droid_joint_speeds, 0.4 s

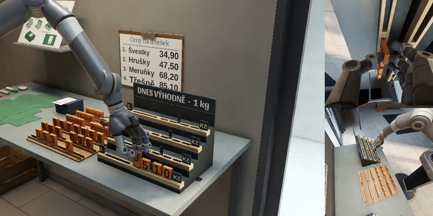R joints 7 55 -37 101 54 28 -104, 559 -393 946, 19 -26 -95, 95 28 11, 8, tips 0 -1 171, 30 37 178, 0 31 179, -30 37 178. Torso joints 902. Camera -56 -1275 1517, 61 71 -34, 76 -65 0

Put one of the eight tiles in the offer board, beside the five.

[0.06, 0.05, 0.09, -0.02, 0.08, -0.08, -0.04, 1.00, 0.000, 0.000, 0.000, 0.000, 0.000, 0.000, 0.000, 0.000, 0.000, 0.000, 0.000, 0.000, 0.000]
